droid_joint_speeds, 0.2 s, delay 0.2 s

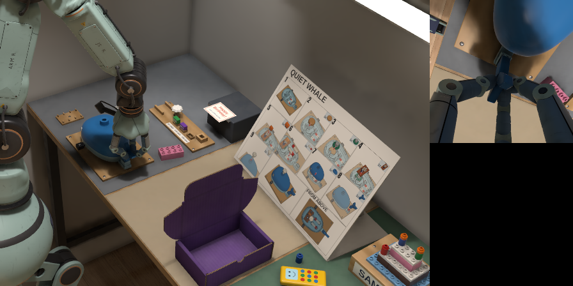R joints 15 -2 141 19 31 -30, 269 -44 67, 5 11 -99, 100 -2 5, 5, tips 0 -14 145, 5 7 144, -5 7 143. Torso joints 166. Base. Camera -413 -1255 1204, 49 62 -62, 81 -58 6

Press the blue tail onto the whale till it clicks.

[0.00, 0.00, 0.00, 0.00, 0.00, 0.00, 0.96, 0.000, -0.106, 0.055, 0.116, 0.080, 0.090, -0.106, 0.075, 0.085, 0.000, 0.000, 0.000, 0.00]
